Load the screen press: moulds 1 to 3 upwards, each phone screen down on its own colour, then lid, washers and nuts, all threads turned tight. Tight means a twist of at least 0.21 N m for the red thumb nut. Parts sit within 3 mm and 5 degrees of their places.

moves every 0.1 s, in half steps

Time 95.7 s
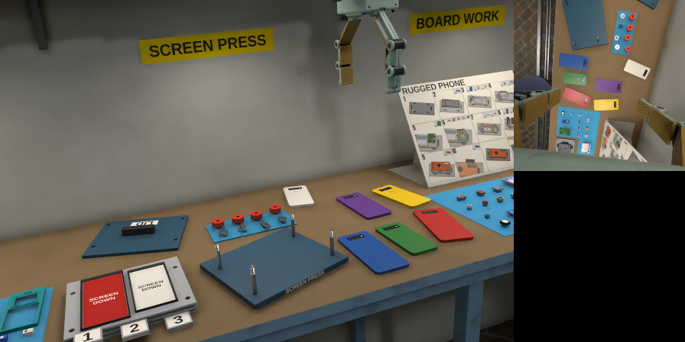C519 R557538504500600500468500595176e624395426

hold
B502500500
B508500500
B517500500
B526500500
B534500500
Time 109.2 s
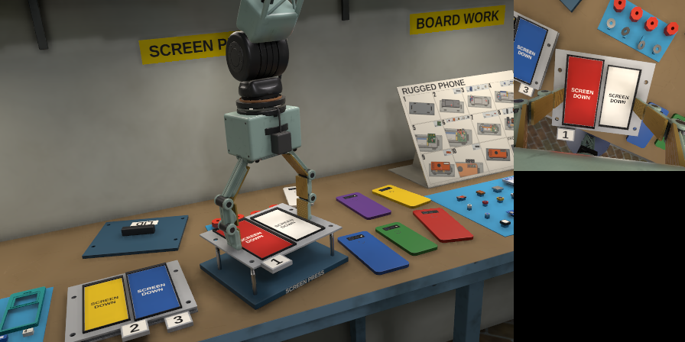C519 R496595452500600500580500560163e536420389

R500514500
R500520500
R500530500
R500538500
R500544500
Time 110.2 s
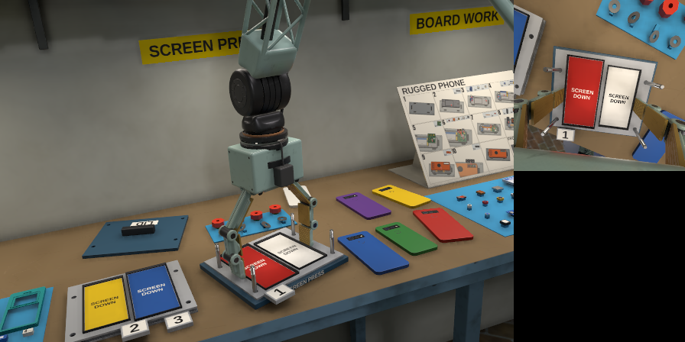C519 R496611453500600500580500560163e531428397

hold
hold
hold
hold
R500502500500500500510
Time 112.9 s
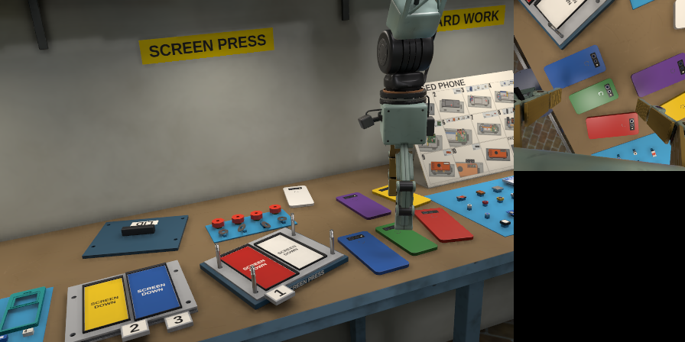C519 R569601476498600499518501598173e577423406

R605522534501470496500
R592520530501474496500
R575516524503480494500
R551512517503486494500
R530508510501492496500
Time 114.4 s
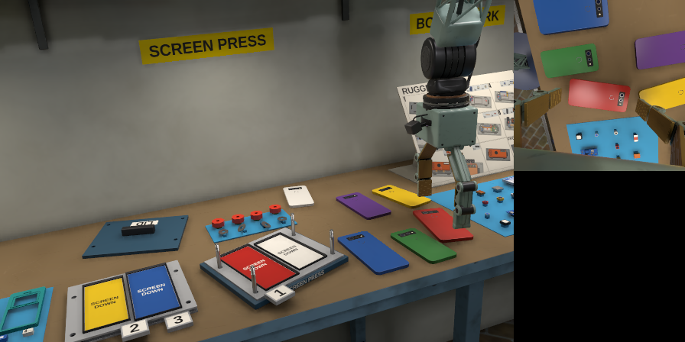C519 R593607484500600500494500600173e590428413

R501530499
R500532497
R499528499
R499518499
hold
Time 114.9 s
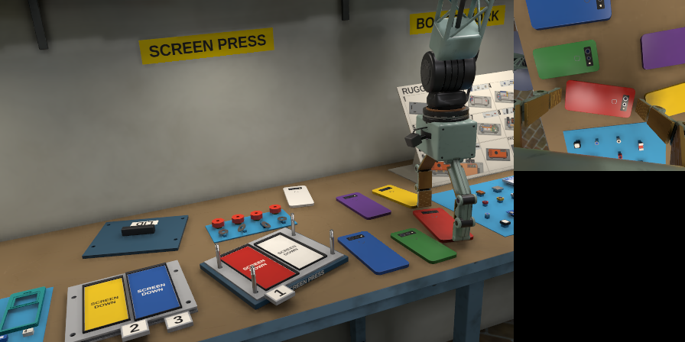C519 R593614484500600499494501600173e590432417

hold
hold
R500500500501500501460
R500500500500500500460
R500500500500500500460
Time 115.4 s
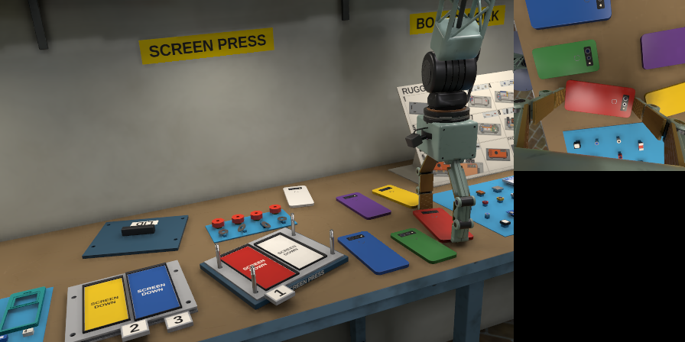C519 R593614484500600500494500600159e590432417

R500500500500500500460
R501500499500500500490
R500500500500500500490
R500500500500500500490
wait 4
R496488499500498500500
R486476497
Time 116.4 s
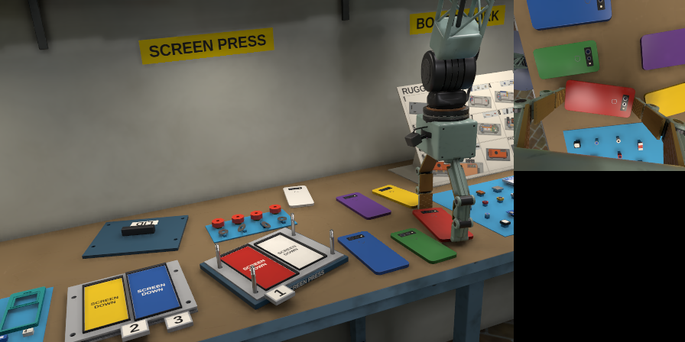C519 R592612483500600500494500600159e590431417

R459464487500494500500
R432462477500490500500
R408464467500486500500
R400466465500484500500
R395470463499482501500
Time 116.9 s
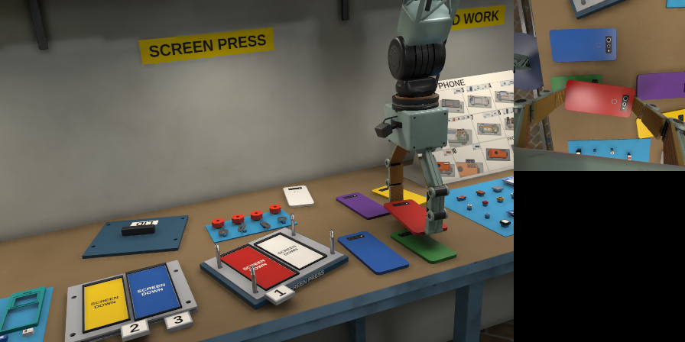C519 R572604477502600501483499599159e579424408

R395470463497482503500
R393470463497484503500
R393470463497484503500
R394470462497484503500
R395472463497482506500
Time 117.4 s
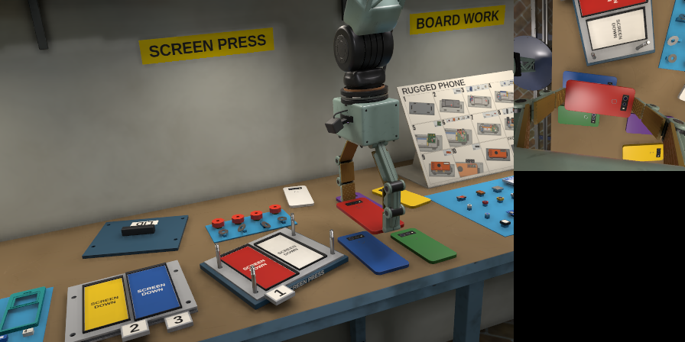C519 R545596467502600501469500595159e563418398

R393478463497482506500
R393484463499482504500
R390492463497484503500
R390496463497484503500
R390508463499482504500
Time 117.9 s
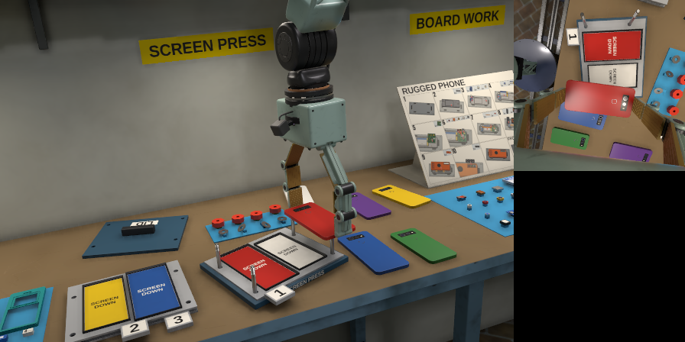C519 R517593458502600500455500589159e549417390

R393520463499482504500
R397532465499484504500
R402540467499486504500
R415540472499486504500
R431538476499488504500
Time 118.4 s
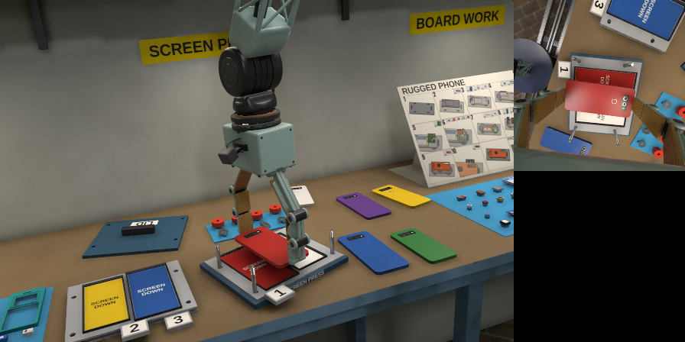C519 R493602449502600501443501582159e532422390

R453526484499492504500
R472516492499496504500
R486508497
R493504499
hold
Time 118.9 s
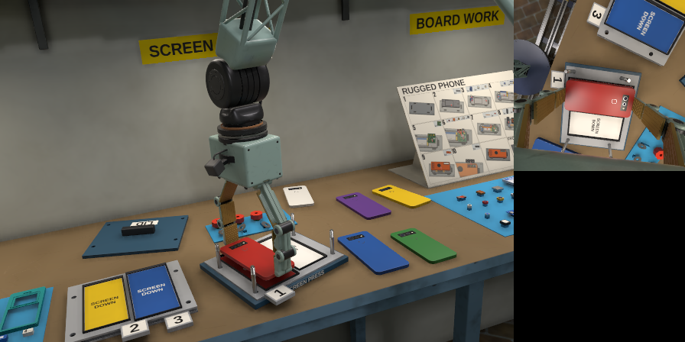C519 R487605447500600500440500580159e527425391

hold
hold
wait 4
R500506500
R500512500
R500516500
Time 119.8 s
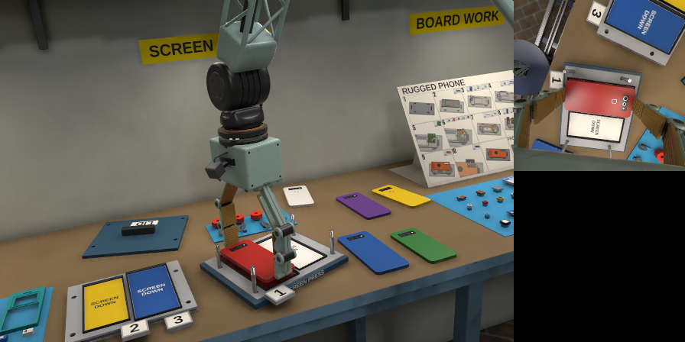C519 R487607448500600500440500580159e527426392

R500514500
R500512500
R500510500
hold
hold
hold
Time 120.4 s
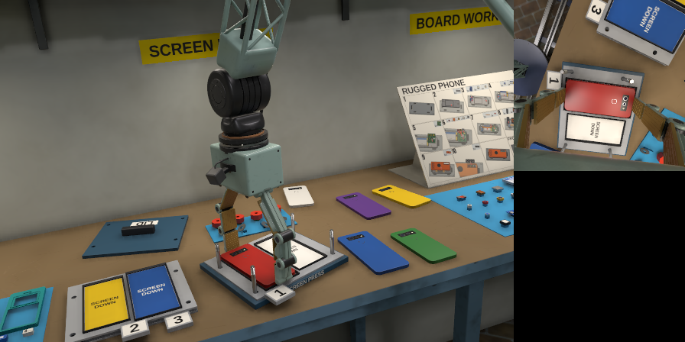C519 R487609447500600500440500580159e526427393

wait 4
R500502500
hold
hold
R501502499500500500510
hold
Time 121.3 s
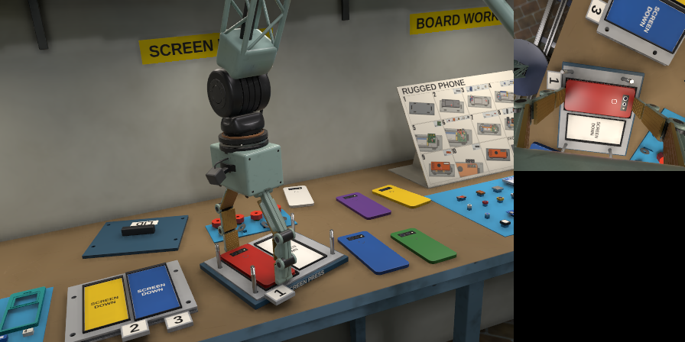C519 R487609447500600500440500580159e526427393

hold
hold
hold
hold
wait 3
R501488504500500500488
